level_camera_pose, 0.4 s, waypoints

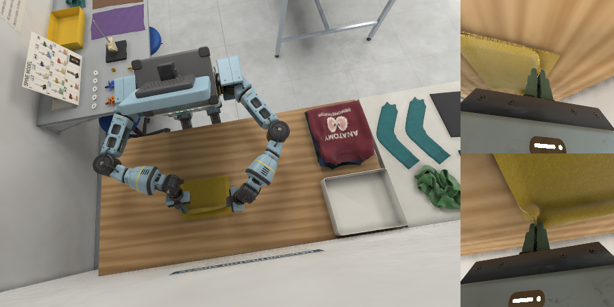R -344 1210 109, 7 87 -48, 99 2 17, 3. L -112 1208 139, -47 87 -12, 15 -5 -99, 4. Base. Camera 1270, -8 94 32, 100 9 0
R414802277507587452599502517003 L472802285453587488515495401004 B500500500

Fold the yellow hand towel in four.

R414805276506588453599502516001 L472805283453588490514497401000
